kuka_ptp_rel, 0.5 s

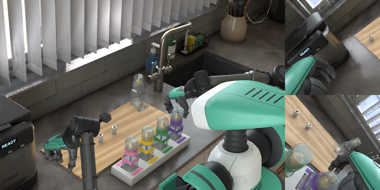R joints 142 72 -114 137 -106 85 -121, 421 -240 151, 1 -21 -98, 100 0 1, 49, tips 12 13 124, 24 77 125, 5 77 125, -10 43 56, -22 42 51. L joints 141 88 -101 122 88 -87 35, 428 336 223, -1 0 -100, -100 -1 1, 34, tips 15 -22 124, 23 -71 125, 6 -71 125, -10 -40 66, -22 -39 59. Torso joints 234. Base. Camera -411 1057 1131, 53 -68 -51, -76 -64 7

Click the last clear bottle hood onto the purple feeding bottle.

R: PTP_REL {A1 2.95, A2 0.63, A3 2.84, A4 -0.84, A5 5.72, A6 0.97, A7 -3.28}
R: GRIP(62.3)
R: SET_thumb({thumb_x 2.3, thumb_y -1.4, thumb_z 0.2})
R: SET_index({index_x 0.0, index_y 4.3, index_z 0.1})
R: SET_middle({middle_x 0.2, middle_y 4.0, middle_z 0.1})
R: SET_ring({ring_x 0.1, ring_y -1.6, ring_z 6.1})
R: SET_little({little_x 1.0, little_y -2.3, little_z 6.6})
